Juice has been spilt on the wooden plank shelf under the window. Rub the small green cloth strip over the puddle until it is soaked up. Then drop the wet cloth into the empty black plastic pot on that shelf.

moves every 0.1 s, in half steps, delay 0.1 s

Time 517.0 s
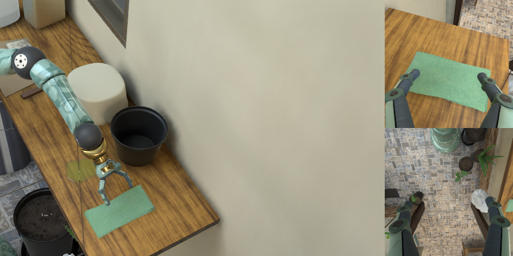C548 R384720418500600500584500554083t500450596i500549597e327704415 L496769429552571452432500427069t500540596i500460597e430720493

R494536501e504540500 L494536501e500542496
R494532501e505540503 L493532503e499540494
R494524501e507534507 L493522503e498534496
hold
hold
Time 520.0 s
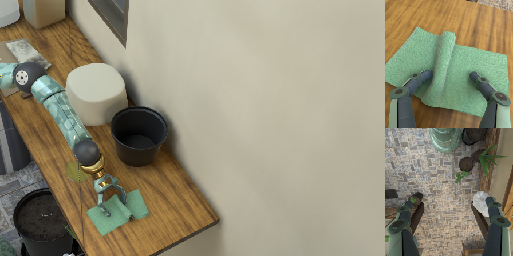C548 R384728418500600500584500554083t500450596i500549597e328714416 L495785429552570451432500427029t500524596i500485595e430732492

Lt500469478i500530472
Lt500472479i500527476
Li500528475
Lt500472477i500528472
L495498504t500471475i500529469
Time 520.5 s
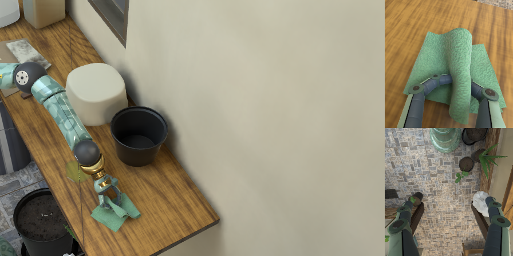C548 R384728418500600500584500554083t500450596i500549597e328714416 L495785429552571452432500427000t500510594i500500590e430732492

L490476513503498502500t500470475
L483448524506496506500t500470474i500529468
L468426541506494509500t500471476i500528471
L455422557508492510500t500475483i500523480
L445444574512490512500t500481490i500517490
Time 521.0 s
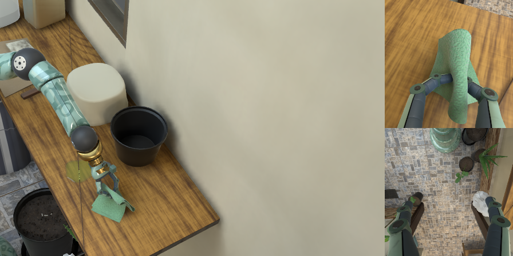C548 R384728418500600500584500554083t500450596i500549597e328714415 L491774435550575456434499425000t500510594i500500591e428725497

L438474586512488515500t500484492i500513493
L434494591512488515500i500514492
L434502588512490515500t500483491e475476571
L435516563510492511500e483490555
L440532533506494509500e492498528
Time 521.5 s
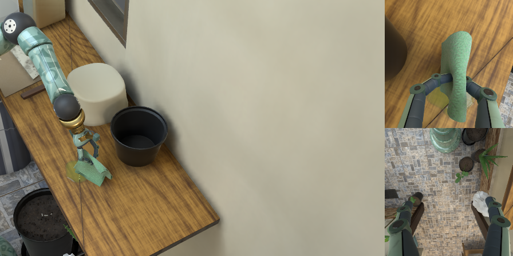C548 R384728418500600500584500554083t500450596i500549597e328714416 L475770457543585469442500418000t500510595i500500591e420712516

L446546500i500515491e500500496
L453550478e511508479
L458550469e519518477
L465542474e519518477
L478526486e512510481
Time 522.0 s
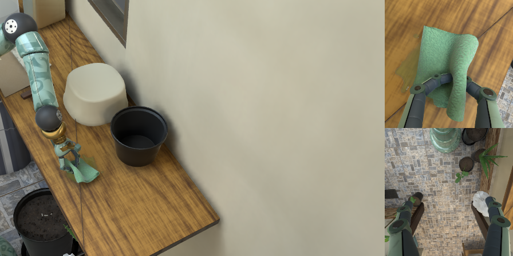C548 R384728418500600500584500554083t500450596i500549597e328714416 L463783455541587472444500417000t500510595i500500592e420713517

L488508497e505504489
Lt500481489i500517489e503504495
Lt500478486i500521484
Lt500475482i500524479
L496500510t500472479i500527474
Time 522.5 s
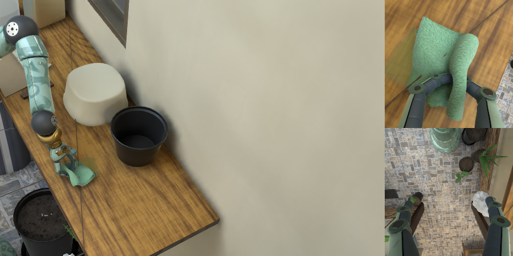C548 R384728418500600500584500554083t500450596i500549597e328714416 L461785454541586471444500417000t500510595i500500591e421713515

L493500531t500470475i500529469
L490500550t500469471i500530463
L488500561
L486500562
L484500561i500530464
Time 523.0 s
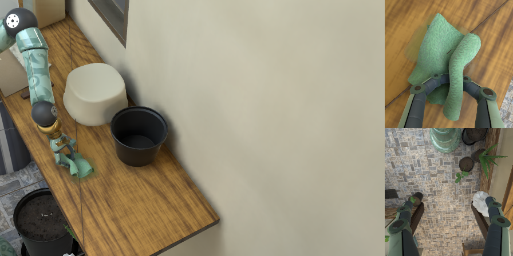C548 R384728418500600500584500554083t500450596i500549597e328714416 L459785463541586471444499417000t500510595i500500591e419713523

L483500546
L480500513
L483500482
L494500461
L505500447
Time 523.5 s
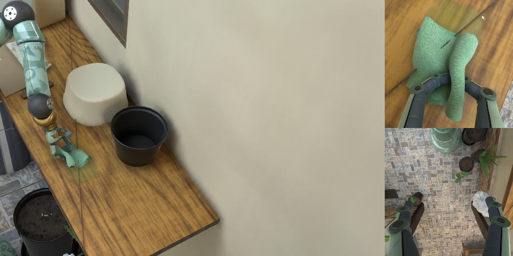C548 R384728418500600500584500554083t500450596i500549597e328714416 L456785467541586471444500417000t500510595i500500591e416712529

L510500442e521504443
L510500442e518502441
L508500441e517508445
L510500445e521520454
L517500454e522526464
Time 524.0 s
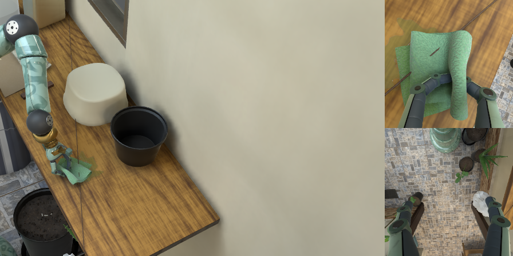C548 R384728418500600500584500554083t500450596i500549597e328714416 L458785452541587472444500417000t500509595i500500591e421713516

L517500476e516520477
L510500514e506510509
L502500543e500506538
L492500559e495506551
L487500563e491506553
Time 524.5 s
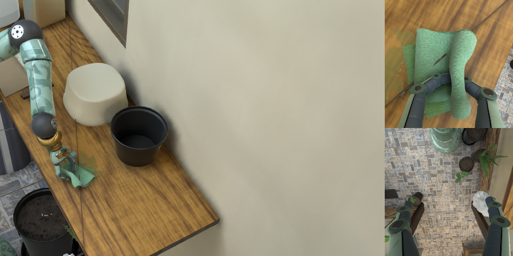C548 R384728418500600500584500554083t500450596i500549597e328714416 L461785453541586471444500417000t500510595i500500591e424717516

L487500563
L487498560
L485494559
L491490556t500469473i500530466
L507488546t500473480i500526476
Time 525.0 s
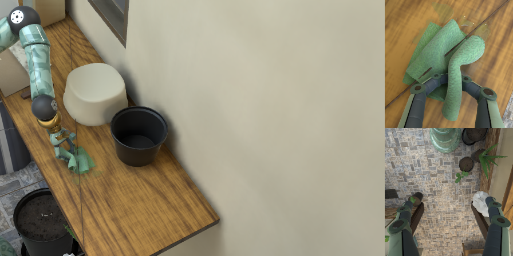C548 R384728418500600500584500554083t500450596i500549597e328714416 L458784468541586471444500417000t500510595i500500591e419717531

L524492534t500479487i500520486
L540496520t500483491i500515491
R497500501 L542500500
L532508475
L520512456
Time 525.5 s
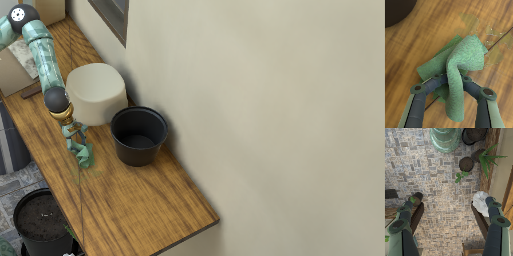C548 R384728418500600500584500554083t500450596i500549597e328714416 L467783473541587472444500417000t500510596i500500592e418719536

L512506446
L507502443t500479488i500519487
L508502441t500476484i500523481
L508502441t500474480i500526476
L508502441t500471477i500528471
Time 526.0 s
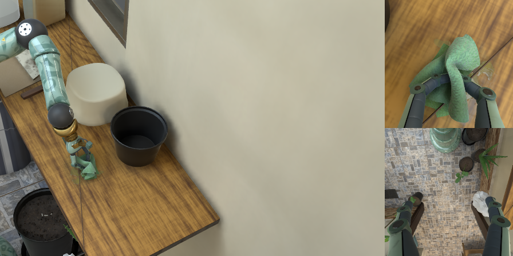C548 R384728418500600500584500554083t500450596i500549597e328714416 L471784459541587472444500417000t500510595i500500592e425723525

L510502442t500469473i500530466
L515504448t500469471i500531463
L520504468
L518502504
L510502537
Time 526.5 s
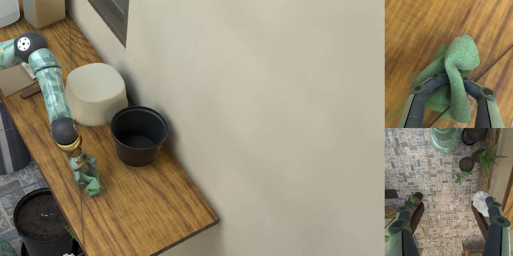C548 R384728418500600500584500554083t500450596i500549597e328714416 L475784448541587472443500417000t500510595i500500591e428723511

L500502554i500530464
L490502562
L484502563
L483502562
L484502561
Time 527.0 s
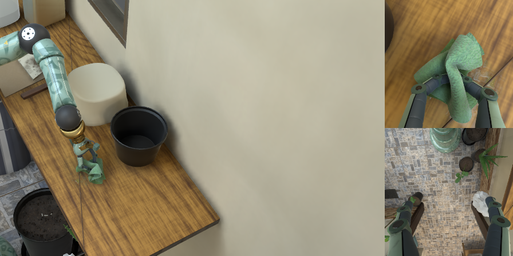C548 R384728418500600500584500554083t500450596i500549597e328714416 L475785461541586471444499417000t500511595i500501591e427726524

L484502561e482500545
L484502561503500499500e478492540
L485502552e480492532
L490502531
hold
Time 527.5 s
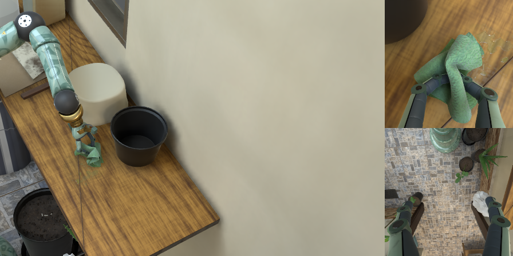C548 R384728418500600500584500554083t500450596i500549597e328714416 L472784475542586472444500417000t500511595i500501591e422725536

hold
hold
L501502479
L507502455
L510502442
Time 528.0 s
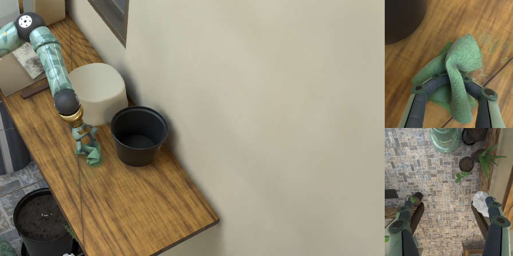C548 R384728418500600500584500554083t500450596i500549597e328714416 L473785472541587472444500417000t500511595i500501591e422726536

L512502439
L510502438
L509502440
L509502440
L506502440
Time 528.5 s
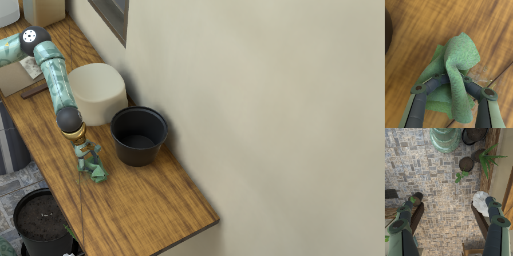C548 R384728418500600500584500554083t500450596i500549597e328714416 L477785457542587472444500417000t500511595i500501591e428727522

L490502444
L473502455
L468502492
L469502531
L475500555
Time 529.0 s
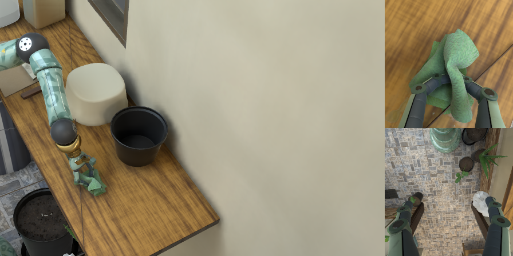C548 R384728418500600500584500554083t500450596i500549597e328714416 L474785448542586472444500417000t500511595i500501591e428724512

L479500565
L481502566
L484502556
L495502520
L503502483
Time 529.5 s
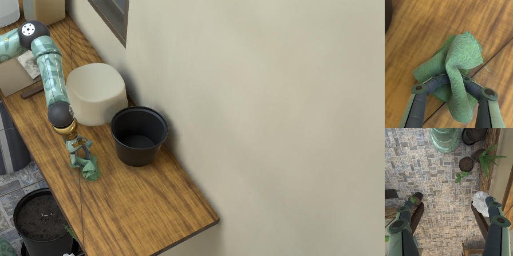C548 R384728418500600500584500554083t500450596i500549597e328714416 L470785462542586472444500417000t500511595i500501591e426726528

L510500457
L513500445
L512496439
L506490440
L488490450
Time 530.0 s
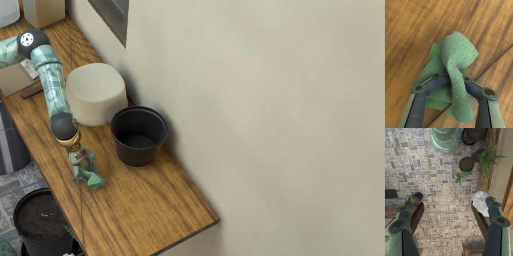C548 R384728418500600500584500554083t500450596i500549597e328714416 L474784450541587472444500417000t500511595i500501591e428725517

L467492466t500471478i500526473
L450494478t500476485i500521483
L445496490t500482491i500514491
L456504515
L470510538
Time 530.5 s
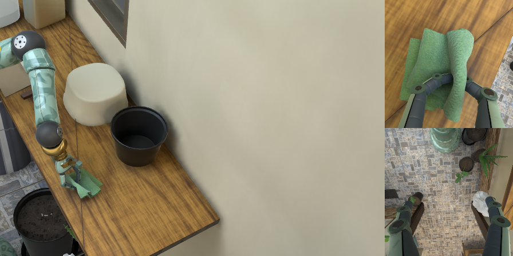C548 R384728418500600500584500554083t500450596i500549597e328714416 L465783443542587472444500417000t500511595i500501591e427720509

L481508547
L489504538
L497502501t500478487i500519486
L503502469t500475484i500522481
L501502475t500473480i500525476
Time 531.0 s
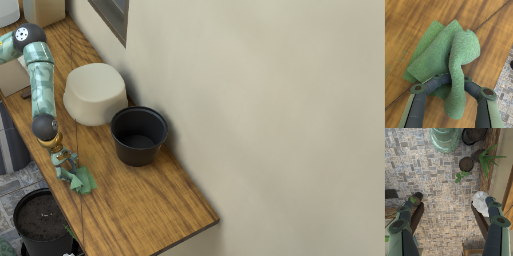C548 R384728418500600500584500554083t500450596i500549597e328714416 L462785449542586472444500417000t500510596i500500592e426720516

L498500503t500471477i500528471
L492500535t500469473i500530466
L487500555t500468471i500530463
L484500563
L484500563
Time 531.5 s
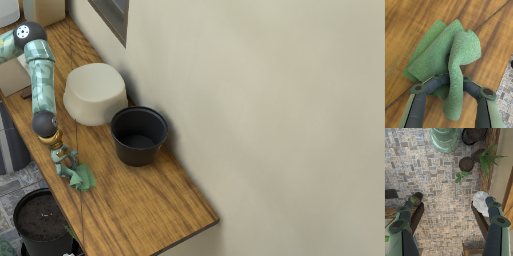C548 R384728418500600500584500554083t500450596i500549597e328714416 L461785454541586472444500417000t500510595i500500591e425721520

L484500561e485504552
L483496558t500469474i500529467e478496547
L477478552t500469473i500529466e469484542
L471454543t500469474i500529467e460472539
L468430537t500474481i500525477e452464536
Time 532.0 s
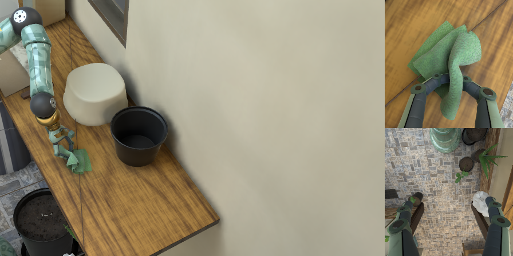C548 R384728418500600500584500554083t500450596i500549597e328714416 L457782469541587472444500417000t500510595i500500591e420721535

L468418532t500479488i500519487
L473418528t500482491i500515491
L478430524
L486458515i500516490
L492484505t500481490
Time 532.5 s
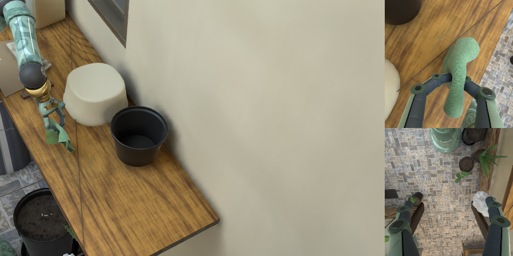C548 R384728418500600500584500554083t500450596i500549597e328714416 L451763476542587472444500417000t500510596i500500592e407714544

hold
Lt500481489
Li500517489
hold
hold
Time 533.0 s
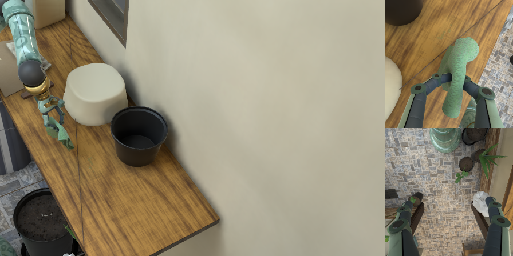C548 R384728418500600500584500554083t500450596i500549597e328714416 L451762476541587472444500417000t500510596i500500592e406713545

L499498502
hold
hold
hold
L523514505
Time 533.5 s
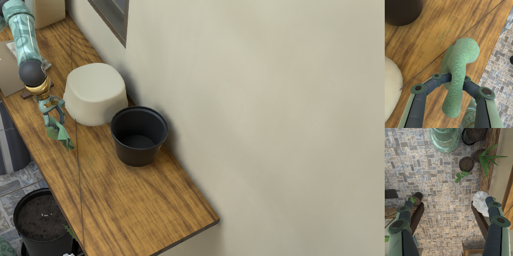C548 R384728418500600500584500554083t500450596i500549597e328714416 L451763476541587472444500417000t500510596i500500592e406713545

L550530510
L572544514
L577552512
L561556500
L539558486
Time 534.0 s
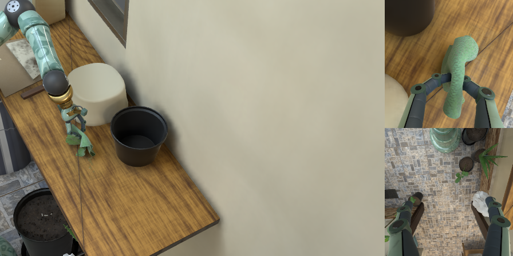C548 R384728418500600500584500554083t500450596i500549597e328714416 L467773479541587472444500417000t500510596i500500592e414720543

L519556477
L508550468
L507530458e534528464
L509510447
L511506441t500477486i500521485
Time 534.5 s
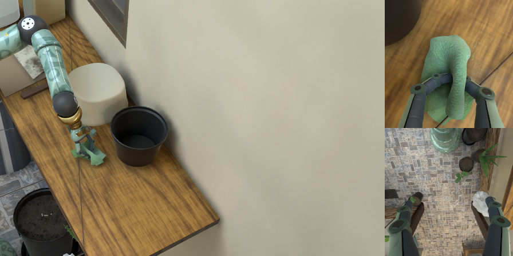C548 R384728418500600500584500554083t500450596i500549597e328714415 L472784470542586472444501417000t500510596i500500592e423728536

L513506440t500474482i500524480
L512504439t500472479i500527475
L509504444t500470475i500529470
L499506478t500468471i500531464
L490506520t500468469i500532462
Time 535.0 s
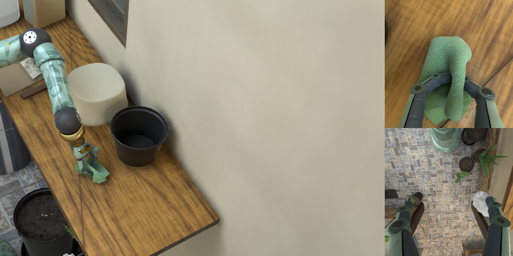C548 R384728418500600500584500554083t500450596i500549597e328714416 L476784456542587472444501417000t500509596i500500592e429728521

L483504546
L479502560
L479502565i500530462
L478504559
L484504530
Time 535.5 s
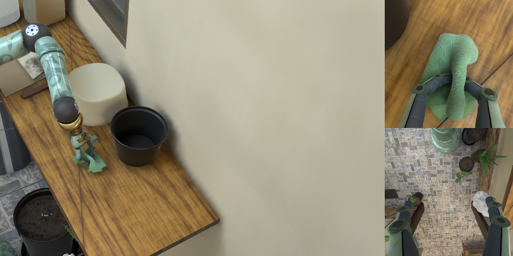C548 R384728418500600500584500554083t500450596i500549597e328714416 L473785468542586471444500417000t500511595i500502591e426732533

L494502499
L503502469
L507502450i500530463e520494449
L510502442
L507502443
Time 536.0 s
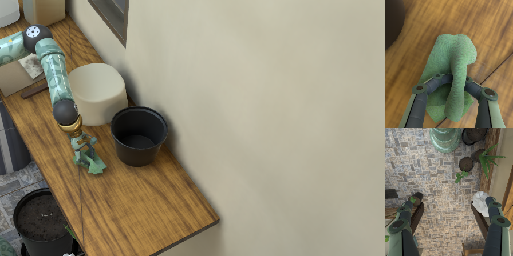C548 R384728418500600500584500554083t500450596i500549597e328714416 L474785463542587472444500417000t500511595i500502591e427733531

L502502473
L496502510
L493502542
L489502559
L485502566
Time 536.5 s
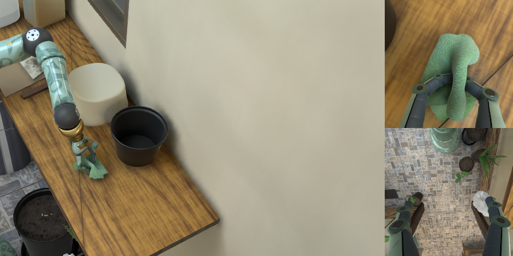C548 R384728418500600500584500554083t500450596i500549597e328714416 L474785462542586472444500417000t500512595i500502591e428732528

L484498563
L488482554
L490458543
L491432534t500467473i500528467
L490416527t500471481i500524478
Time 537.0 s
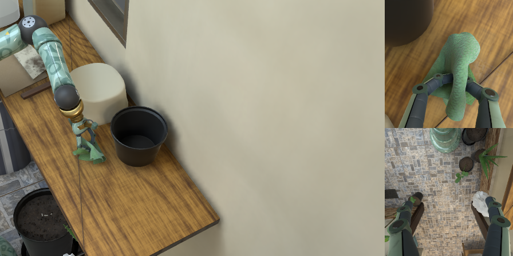C548 R384728418500600500584500554083t500450596i500549597e328714416 L472779476541587472444500417000t500512595i500502591e422732541

L491416523t500476488i500518487
L493426519t500479491i500514491
L494454513t500480490i500515490
Lt500480489i500516489
hold
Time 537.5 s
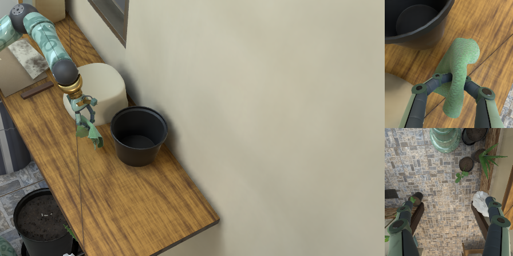C548 R384728418500600500584500554083t500450596i500549597e328714416 L471762481541587472444500417000t500511597i500501592e416725544

hold
hold
hold
hold
hold
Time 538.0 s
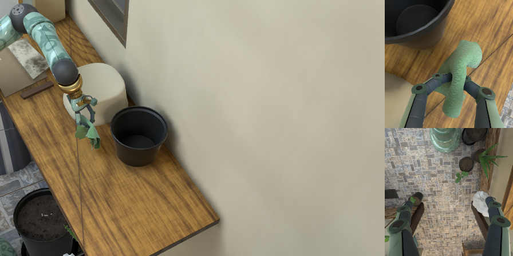C548 R384728418500600500584500554083t500450596i500549597e328714416 L471762480541587472444500417000t500511597i500501592e416725544

hold
hold
hold
hold
hold
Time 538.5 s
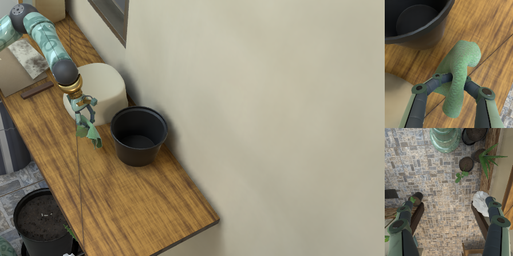C548 R384728418500600500584500554083t500450596i500549597e328714416 L471763480541587472444500417000t500511597i500501592e416725544

hold
hold
hold
hold
hold
